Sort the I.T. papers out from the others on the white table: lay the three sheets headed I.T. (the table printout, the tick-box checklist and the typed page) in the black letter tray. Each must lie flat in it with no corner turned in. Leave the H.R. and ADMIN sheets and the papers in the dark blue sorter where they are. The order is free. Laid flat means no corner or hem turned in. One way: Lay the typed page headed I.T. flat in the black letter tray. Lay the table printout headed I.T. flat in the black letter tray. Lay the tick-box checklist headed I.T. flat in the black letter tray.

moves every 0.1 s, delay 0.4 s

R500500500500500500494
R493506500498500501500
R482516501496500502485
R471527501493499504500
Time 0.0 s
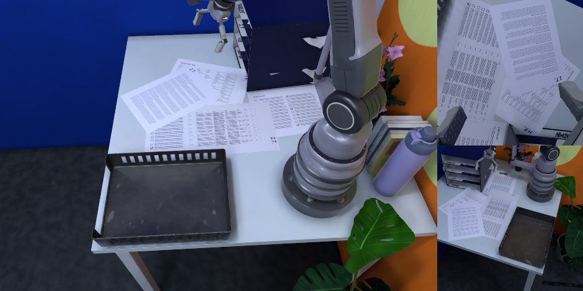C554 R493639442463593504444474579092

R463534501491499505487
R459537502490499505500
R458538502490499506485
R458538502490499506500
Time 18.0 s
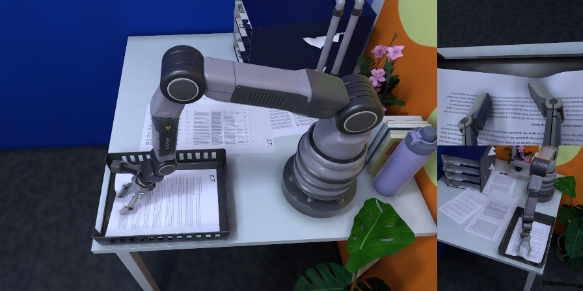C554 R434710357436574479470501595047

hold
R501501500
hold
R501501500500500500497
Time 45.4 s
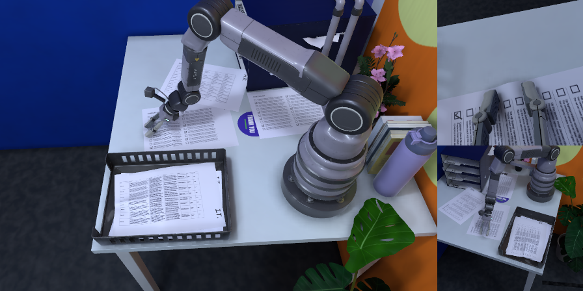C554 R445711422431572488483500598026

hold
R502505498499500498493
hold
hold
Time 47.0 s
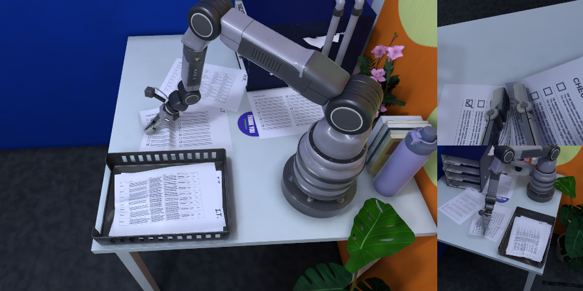C554 R445711422431572488483500598007

R501502499
hold
R501501499499500499495
R500500499
R500498500
R500494500
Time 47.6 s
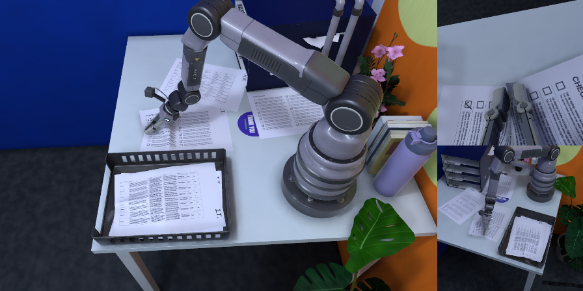C554 R445711422431572488483500598006

R501482498
R500469497
R500456495499500499500
R500448494498501499500
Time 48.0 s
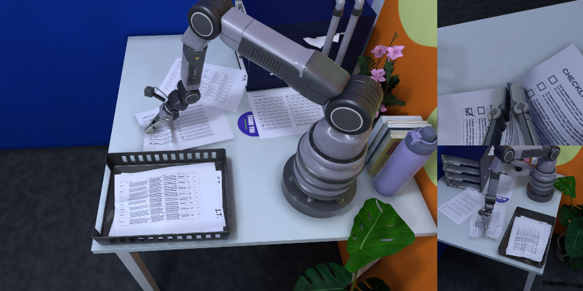C554 R445710422432572488483500598002

R501444494
R501444495498501499500
R500444495
R500444494499501499500
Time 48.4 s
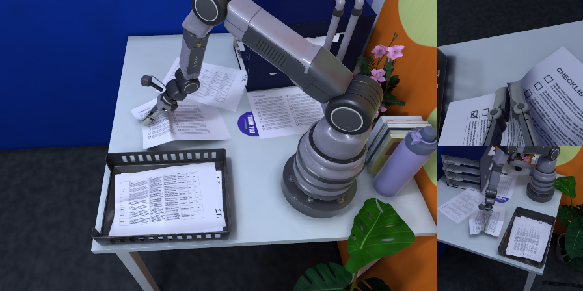C554 R445699421432572487483501599001

R500444493499501499500
R500444492498501499500
R502448486497501499500
R503453477496502499500
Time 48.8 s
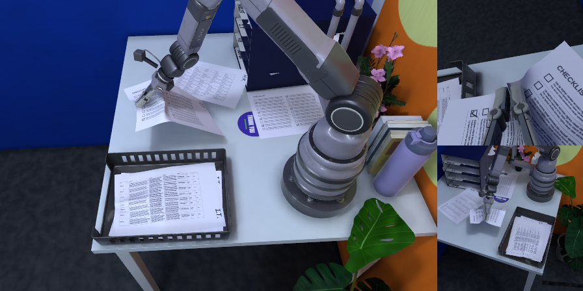C554 R445672418433573487484504599001

R505468464496503498500
R507482453495503497500
R509495446494503497500
R509501444494503497500
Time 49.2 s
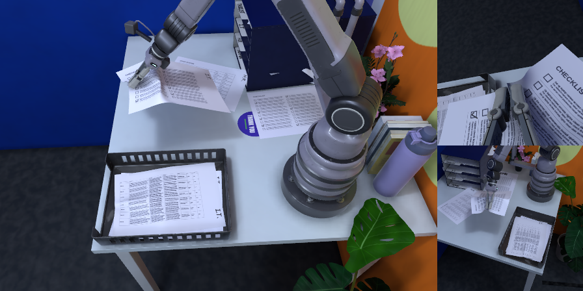C554 R446650414434574486486507599001

R509503444495503497500
R509503445495503497500
R508503447494503497500
R508503450495503497500
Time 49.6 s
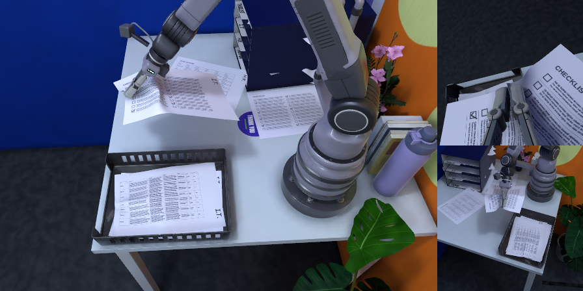C554 R448643397436575484490513599001

R507502459496502498500
R505502471497502498500
R502501485
R501501494
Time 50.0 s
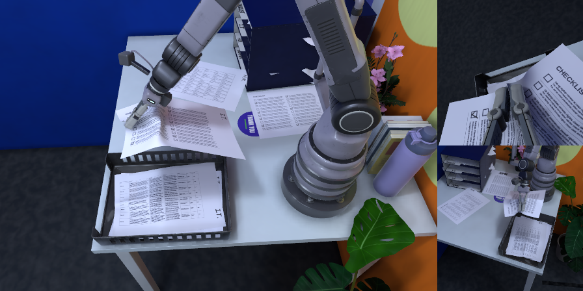C554 R452644372438576481496521598001

hold
R500500500
hold
hold
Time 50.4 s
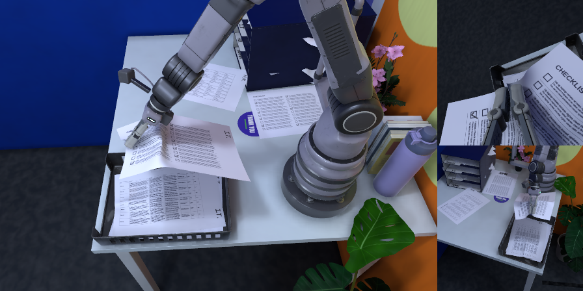C554 R454645361439577480499525597001

hold
hold
hold
hold
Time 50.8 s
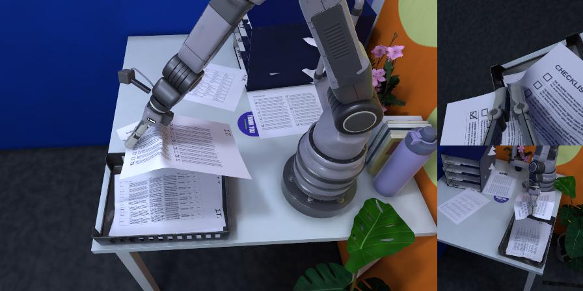C554 R454645361439577480499525597001

hold
hold
hold
hold
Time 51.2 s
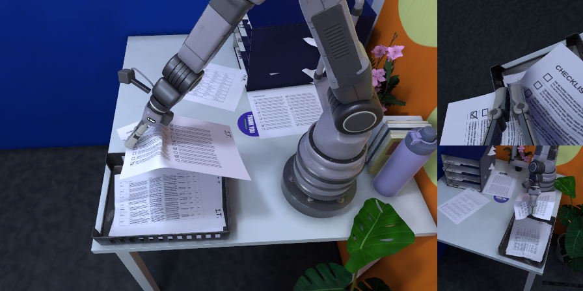C554 R454645361439577480499525597001

hold
hold
hold
hold
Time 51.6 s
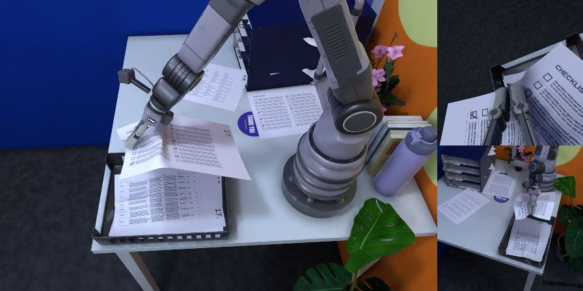C554 R454645361439577480499525597001

hold
hold
hold
hold
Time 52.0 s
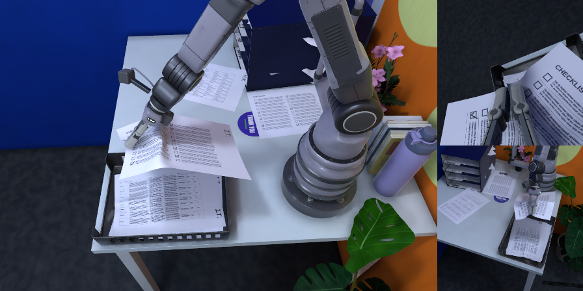C554 R454645361439577480499525597001

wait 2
R492511500500501500500
R483522500500502500500
R476532500500503500500
R472537500500504500500
R471541500500504500500
R473543500500504500500
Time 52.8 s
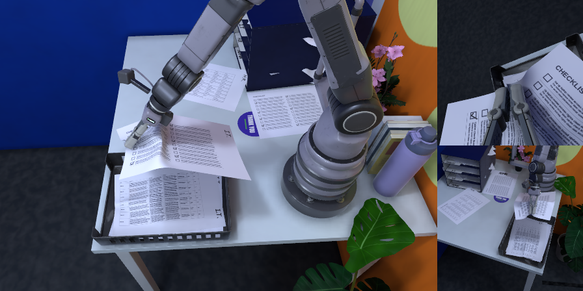C554 R453646361439577480499525597001

R480546500
R487548500500502501500
R489549500499502501500
R487547499
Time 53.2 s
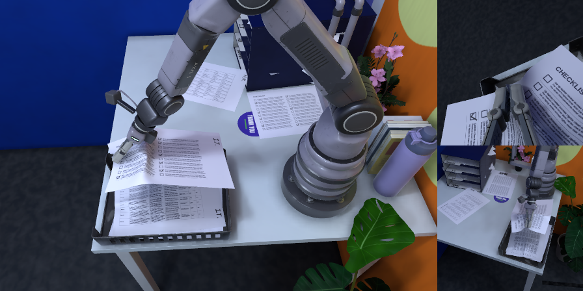C554 R443659361439577483504525597001

R481541497498502500500
R478535496497503500500
R488531495497502500500
R503530495497500499500
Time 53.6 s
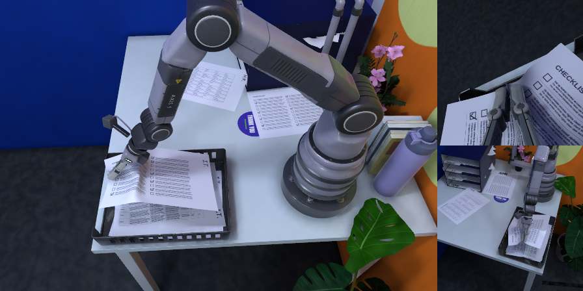C554 R435681361438577485507525597001

R511525496497500499500
R512520497498500498500
R508511498499500499500
R503504499
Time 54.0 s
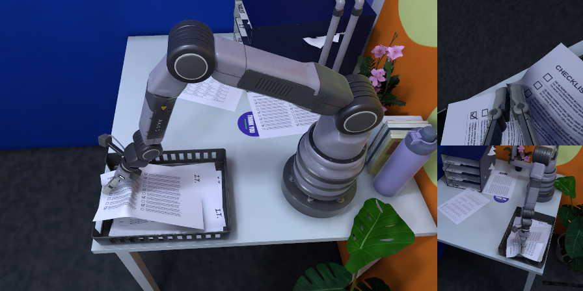C554 R428697360437576484510528595001

hold
hold
hold
hold
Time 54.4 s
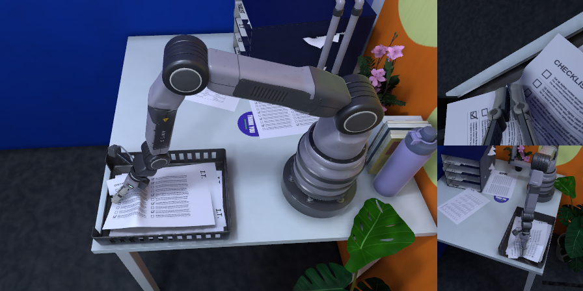C554 R432705358439577482510531595001

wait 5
R500500500500500500524
hold
hold
hold
hold
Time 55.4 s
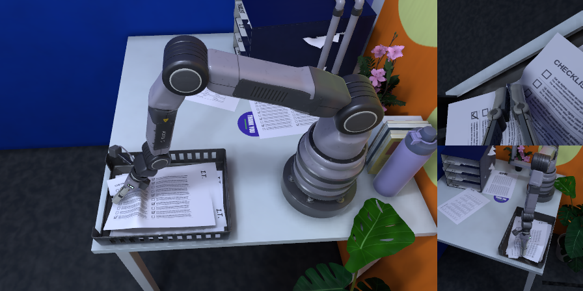C554 R432705358439577482510531595001

hold
R500501500501498500500
R501501500504495502500
R502502500507491503500
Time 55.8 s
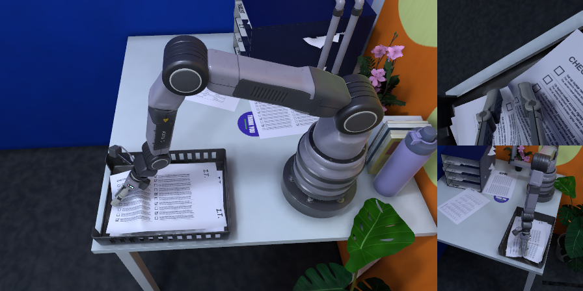C554 R432705358439577482510531595024

R503503499508489504500
R502503499509487504500
R502503500510487504500
R502502500510487504500
